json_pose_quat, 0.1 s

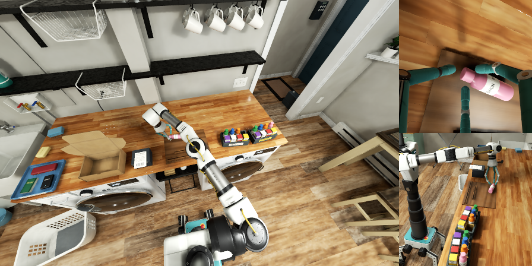R 703 117 1073, 18 -20 -96, -16 -97 17, 38, tips 0 -25 200, 22 13 199, -22 12 199. Camera 60 -15 1935, 58 -11 -80, -18 -98 0
{"arm": {"position": [0.703, 0.117, 1.073], "rotation": [0.093, 0.988, -0.074, 0.096], "gripper": 0.038, "thumb": [0.000, -0.025, 0.200], "index": [0.022, 0.013, 0.199], "middle": [-0.022, 0.012, 0.199]}}

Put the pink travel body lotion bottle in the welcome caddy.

{"arm": {"position": [0.703, 0.117, 1.058], "rotation": [0.093, 0.988, -0.074, 0.097], "middle": [-0.022, 0.012, 0.200]}}
